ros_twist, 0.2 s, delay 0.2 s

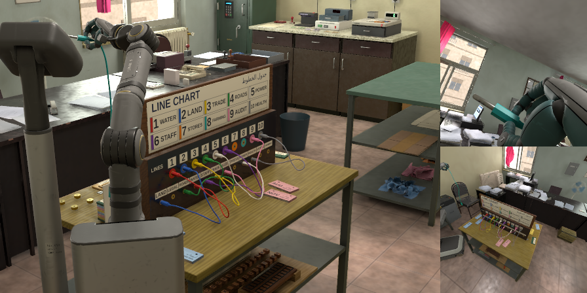R 452 91 695, 45 71 -54, 70 9 71, 2, tips 15 28 90, 15 49 91, 6 37 53. Base. Camera -1198 -13 942, 93 -15 -32, -16 -99 -1

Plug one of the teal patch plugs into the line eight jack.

twist: {linear: {x: 0.003, y: 0.002, z: -0.001}, angular: {x: 0.00, y: 0.00, z: 0.00}}
gripper: {position: 0.000}
thumb: {thumb_x: 0.000, thumb_y: 0.000, thumb_z: 0.000}
index: {index_x: 0.000, index_y: 0.000, index_z: 0.000}
middle: {middle_x: 0.000, middle_y: 0.000, middle_z: 0.000}
cmd_vel: {linear: {x: -0.095, y: -0.174}, angular: {z: 0.22}}
